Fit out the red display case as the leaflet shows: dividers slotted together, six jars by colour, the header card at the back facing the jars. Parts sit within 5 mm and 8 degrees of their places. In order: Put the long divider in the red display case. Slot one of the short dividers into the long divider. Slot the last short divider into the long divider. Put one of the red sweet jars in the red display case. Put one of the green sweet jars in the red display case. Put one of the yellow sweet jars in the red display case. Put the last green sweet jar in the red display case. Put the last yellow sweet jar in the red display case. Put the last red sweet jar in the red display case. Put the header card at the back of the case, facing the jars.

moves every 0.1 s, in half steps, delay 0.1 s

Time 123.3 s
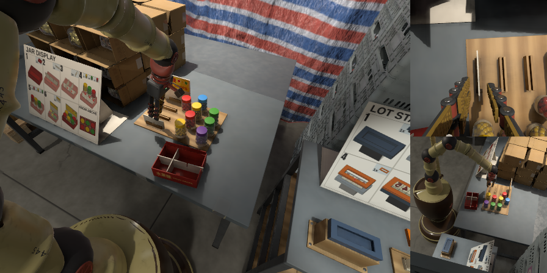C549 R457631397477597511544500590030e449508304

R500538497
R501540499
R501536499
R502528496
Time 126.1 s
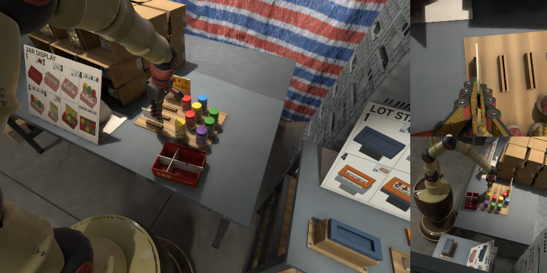C549 R457632396478597513548499587002e449508304

R520444460499538501500
R527458443500540500500
R532474434500540500500
R535484431500538500500
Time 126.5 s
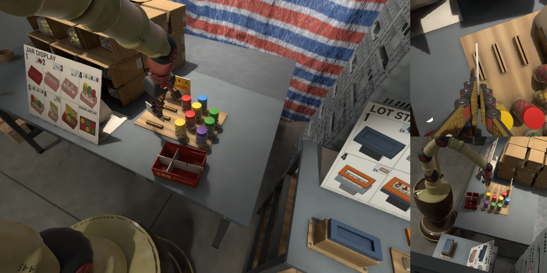C549 R461622387481596519570499571002e447502291

R535492431497538500500
R535496431499538499500
R535498431499538499500
R535498428499540499500
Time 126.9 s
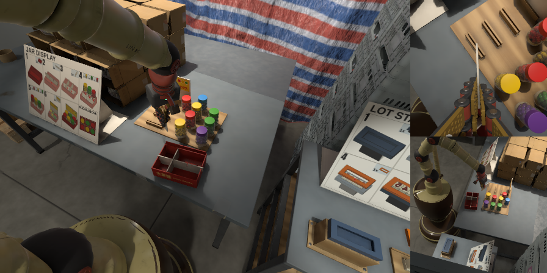C549 R468621374487596524587500550002e444498278

R535498428497540500500
R535498428499540499500
R535500431500538500500
R535500431500538500500
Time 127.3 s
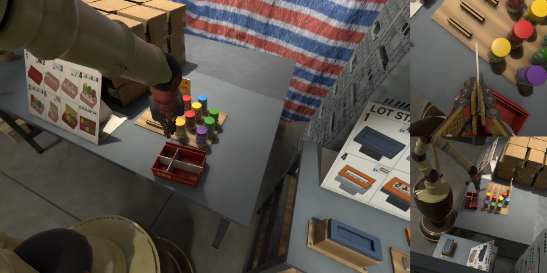C549 R475621360494596526597500524002e441497266

R536502430497540500500
R536504430497540500500
R535504431499538499500
R533506432499538499500
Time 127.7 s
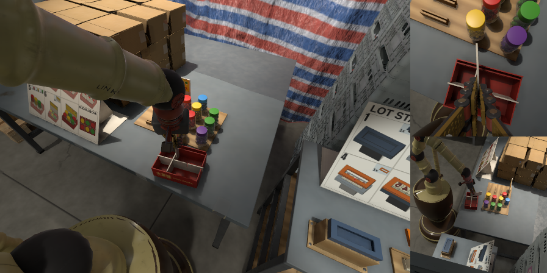C549 R482622346500596527600501496002e436496257

R529514442499536499500
R522524456497530500500
R513524475499522499500
R505520488499514499500
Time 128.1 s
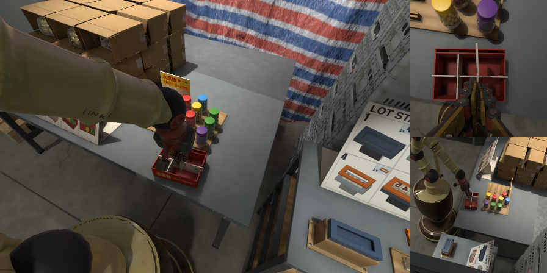C549 R487626335507596526596501473002e432497252

R502510496
R500502497
hold
hold
R500504497
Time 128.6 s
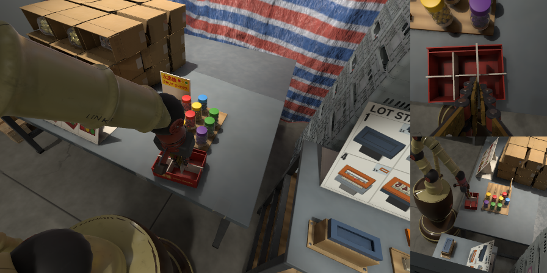C549 R488629335508596525595500469002e433497253

R501512499
R501518499
R500518497
R499522496
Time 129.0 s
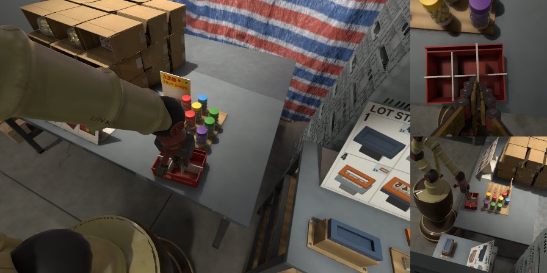C549 R488631335508596525595500469002e434497255

R499526499
R499530499
R500532497
R500530497
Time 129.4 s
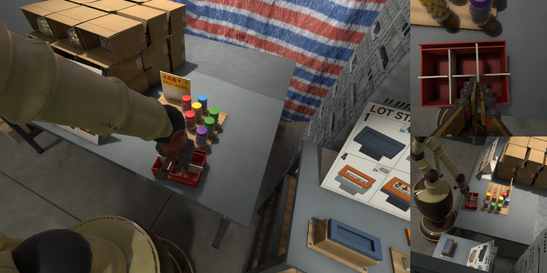C549 R488637335508596525595500469002e436498258

R500526497
R500520497
R500512497
R500506497
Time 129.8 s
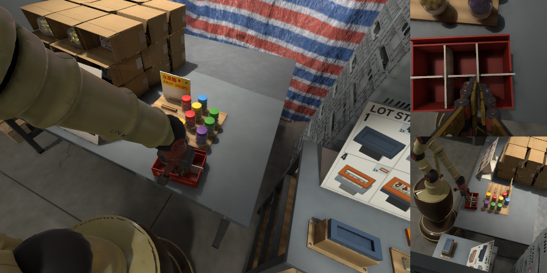C549 R488643335508596525595500469002e439499262

hold
hold
R501498499500500500510
hold
